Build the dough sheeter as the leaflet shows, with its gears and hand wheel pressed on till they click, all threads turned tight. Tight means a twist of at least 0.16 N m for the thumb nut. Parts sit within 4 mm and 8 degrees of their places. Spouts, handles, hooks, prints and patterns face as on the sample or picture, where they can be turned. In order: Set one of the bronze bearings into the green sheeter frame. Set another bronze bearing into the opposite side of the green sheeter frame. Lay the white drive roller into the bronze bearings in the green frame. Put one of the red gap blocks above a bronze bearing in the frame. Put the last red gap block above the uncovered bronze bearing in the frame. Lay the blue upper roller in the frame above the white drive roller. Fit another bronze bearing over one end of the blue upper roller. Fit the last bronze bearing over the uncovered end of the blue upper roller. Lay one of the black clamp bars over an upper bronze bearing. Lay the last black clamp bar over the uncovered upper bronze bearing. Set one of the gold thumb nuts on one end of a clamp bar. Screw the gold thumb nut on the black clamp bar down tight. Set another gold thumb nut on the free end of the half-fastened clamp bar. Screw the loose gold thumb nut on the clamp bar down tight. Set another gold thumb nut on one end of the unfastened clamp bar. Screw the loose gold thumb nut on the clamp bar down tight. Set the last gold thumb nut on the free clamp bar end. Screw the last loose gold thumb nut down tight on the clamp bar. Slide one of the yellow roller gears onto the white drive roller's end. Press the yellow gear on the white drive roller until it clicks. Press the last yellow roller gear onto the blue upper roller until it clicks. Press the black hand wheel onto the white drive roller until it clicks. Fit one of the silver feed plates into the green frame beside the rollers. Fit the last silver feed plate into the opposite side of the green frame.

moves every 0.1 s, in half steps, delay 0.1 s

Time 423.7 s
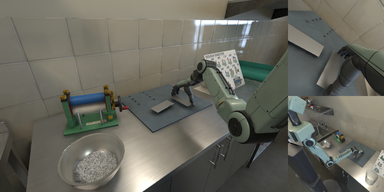C527 R561605443507600505446500584115t520474641i527636643m505636645r484635641e583572335

Rt500521506i499483505m500491501
Rt501535509i499477506m500488502
Ri499477506
Rt501539507i499472508m500484504r500498501
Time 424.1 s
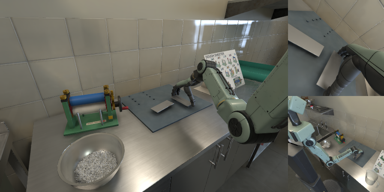C527 R561605443507600505446500584115t520475641i527634644m505634644r484630644e583572335

Rt501539507r500495502
Ri500472508m500484504
Rt500534507i500473508
Rt499530506i500474507m500485503
R500500500t498525505i500477507m500486503
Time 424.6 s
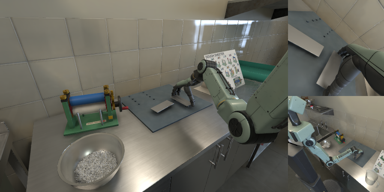C527 R561605443507600505446499584115t521477642i527635644m505635646r484625646e584572335

R500496500t497522505i500479507m500488503
R500490500t497518504i500481506
R500482500t497516503i500482506m500488502
R500478500t498513502i500483505m501489502
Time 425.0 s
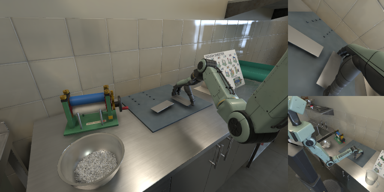C527 R561604443507600505446500584115t520478642i528636644m505636646r484625646e583572336

R500482500t498511502i500484505
R500490500t497509501i500485505
Rt497510502i499483506
Rt497513503i499482506m500488502
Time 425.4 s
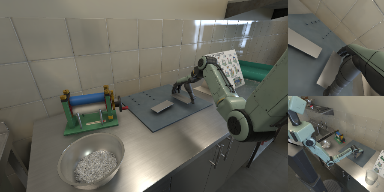C527 R561601443507600505446500584115t520478642i528636644m506636646r484625646e583572337

R500498500t498514503i499481506
Ri499482506
R498492499t499514503
R498484499
